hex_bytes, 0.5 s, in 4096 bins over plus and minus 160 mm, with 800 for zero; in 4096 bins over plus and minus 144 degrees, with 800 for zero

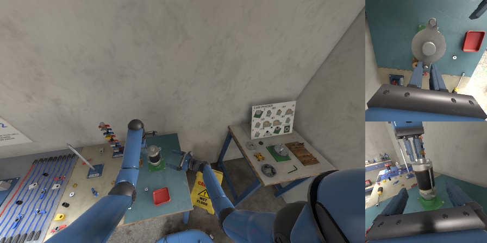R -75 776 442, -94 9 33, 33 0 94, 94. L -244 718 468, 0 100 0, 14 0 -99, 21. Base. Camera 939, 0 70 71, 100 0 0

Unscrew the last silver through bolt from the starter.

8008008008008008000007FF8067F9800801B76C74800800800
